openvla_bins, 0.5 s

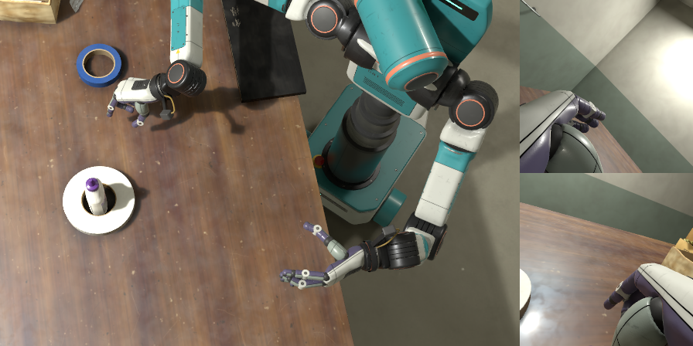R -332 -134 2036, -33 57 75, -92 -37 -13, 28, tips 15 15 122, 15 80 123, 7 36 87, -9 32 78, -18 32 70. L 78 159 1715, -90 -42 11, 43 -81 41, 93, tips 15 10 122, 21 -103 119, 4 -105 123, -13 -106 119, -28 -102 98. Camera 1967, 8 -33 -94

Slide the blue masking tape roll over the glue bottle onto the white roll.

110 49 156 131 135 173 77 128 128 128 128 128 128 128 128 128 128 128 128 128 128 128 128 128 128 128 128 128 255 128 128 128 128 128 128 128 128 128 128 128 128 128 128 128
